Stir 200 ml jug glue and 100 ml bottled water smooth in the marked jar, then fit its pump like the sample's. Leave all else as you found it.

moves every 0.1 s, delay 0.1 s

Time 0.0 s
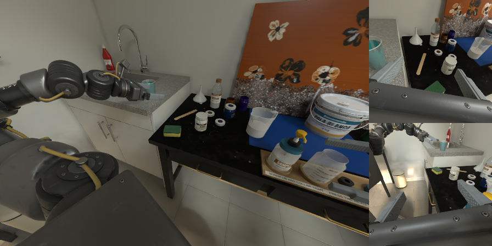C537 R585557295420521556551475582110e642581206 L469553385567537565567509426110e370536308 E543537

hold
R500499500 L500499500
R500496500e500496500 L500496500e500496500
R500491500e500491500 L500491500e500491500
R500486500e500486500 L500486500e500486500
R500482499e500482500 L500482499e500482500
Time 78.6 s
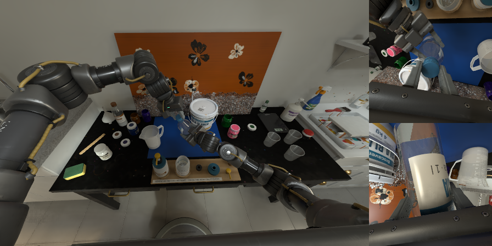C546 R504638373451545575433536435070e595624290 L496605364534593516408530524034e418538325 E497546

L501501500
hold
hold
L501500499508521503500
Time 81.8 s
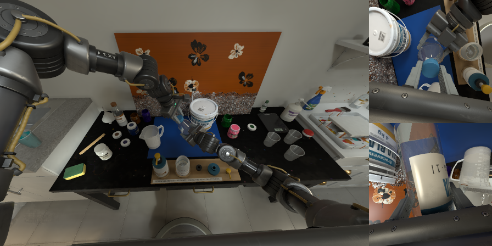C546 R504638373453544576431536437070e595625290 L496607364534593516463529412034e427512319 E497546

L500500500501502501521
hold
hold
hold
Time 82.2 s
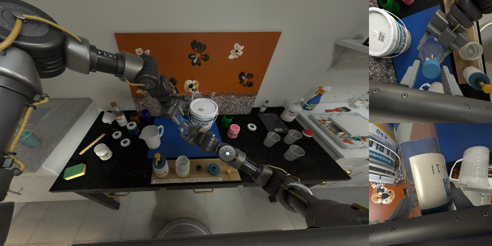C546 R503637373452545576432536436070e594625290 L496607364533593516462529412053e428512319 E497546

hold
hold
hold
hold
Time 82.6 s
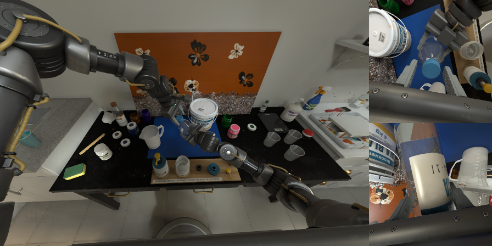C546 R504638373451545575433536435070e595624290 L496607364533593517461530413055e428512319 E497546

L497491497
L491476495
R501498499 L488467494
R502495498 L489469494
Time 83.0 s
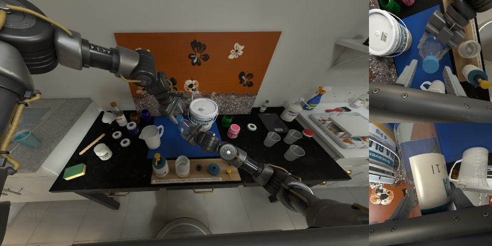C546 R504638373451545575433536435070e595624290 L494601363533593517461530413055e426510317 E497546

R512486498500503500500 L493479495
R527472497499506501500e519491502 L497490498
R539462496499509503500e528487501
R546459496500510503500
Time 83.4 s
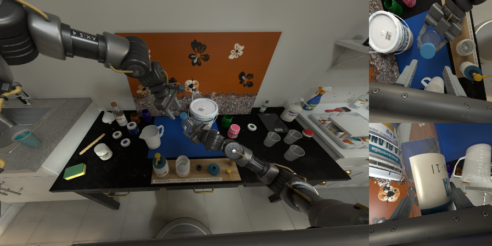C546 R511630372455545577429534438070e599623290 L492594362533593517461530413055e422504314 E497546

R549465495500510503500
R554471495500510502500
R557480494500510502500
R559486494500510503500
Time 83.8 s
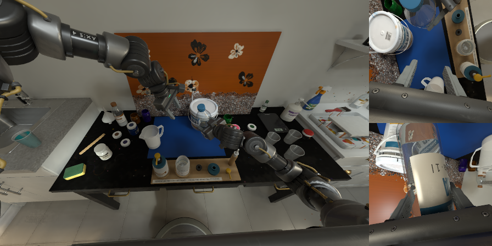C546 R531618370464544582420531449070e612616289 L492594362533593517461530413055e422504314 E497546

R560491493500510503500
R560494493500510502500
R560497493500509502500
R560498493500509503500
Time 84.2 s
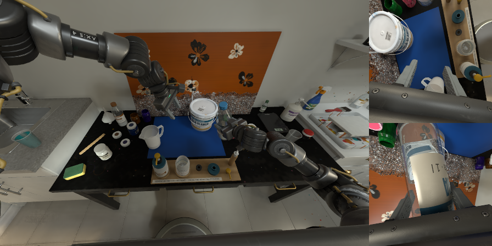C546 R555615367474544586412527460070e628608280 L492594362533593517461529413055e422504314 E497546

R560498493500510503500
R560498492500510502500e534469467
R560498492500510502500e532466467
R559498493501509502500e528464468
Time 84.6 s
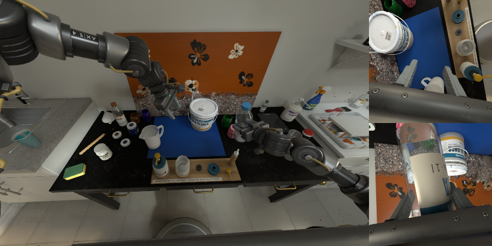C546 R579615365484543589407523471070e643598266 L492594362533593517461530413055e422504314 E497546

R559499493501510502500
R560499492500510502500
R561499492500510502500
R560498492501510502500
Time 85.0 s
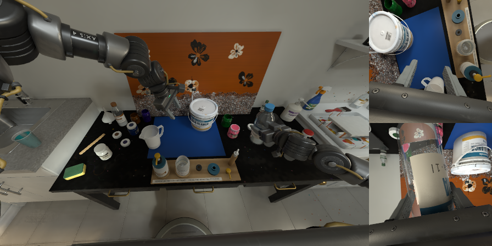C546 R603615362494543590403519484070e654582254 L492594362533593517461530413055e422504314 E497546

R559499492501510502500
R560498492501510502500
R559498493501509502500
R559498493501509502500
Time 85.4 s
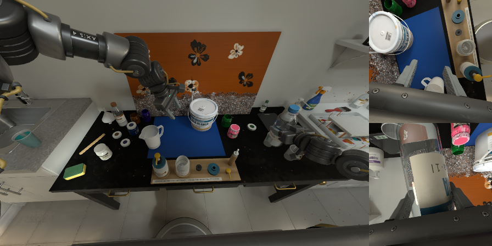C546 R624615359503542591401516496070e660560249 L492594362533593517461530413055e422504314 E497546

R560498492501510502500
R560498492501510502500
R560498491501510502500
R560498491501510502500
